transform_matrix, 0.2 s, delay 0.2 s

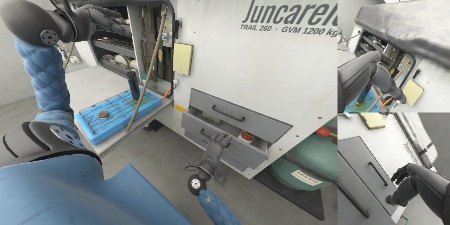R 497 43 983, 93 -25 -27, 33 21 92, 46, tips 17 15 124, 26 78 125, 6 78 124, -15 79 121. L 377 461 1406, 92 -27 -30, -35 -90 -27, 96, tips 17 13 122, 29 -106 124, 6 -107 125, -18 -107 121. Head 38 42. Camera 104 54 1439, 59 46 -66, 61 -79 0
right matrix: 0.173 0.327 0.929 0.497 0.946 0.209 -0.249 0.043 -0.276 0.922 -0.273 0.983; gripper: 0.046; thumb: 0.017 0.015 0.124; index: 0.026 0.078 0.125; middle: 0.006 0.078 0.124; ring: -0.015 0.079 0.121
left matrix: 0.199 -0.350 0.916 0.377 -0.348 -0.898 -0.268 0.461 0.916 -0.266 -0.300 1.406; gripper: 0.096; thumb: 0.017 0.013 0.122; index: 0.029 -0.106 0.124; middle: 0.006 -0.107 0.125; ring: -0.018 -0.107 0.121
head: 0.659 0.724

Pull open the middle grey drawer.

right matrix: -0.059 0.543 0.838 0.501 0.997 -0.006 0.073 0.068 0.045 0.840 -0.541 0.940; gripper: 0.047; thumb: 0.017 0.016 0.124; ring: -0.016 0.078 0.121
left matrix: 0.198 -0.349 0.916 0.378 -0.349 -0.898 -0.267 0.461 0.916 -0.267 -0.300 1.406
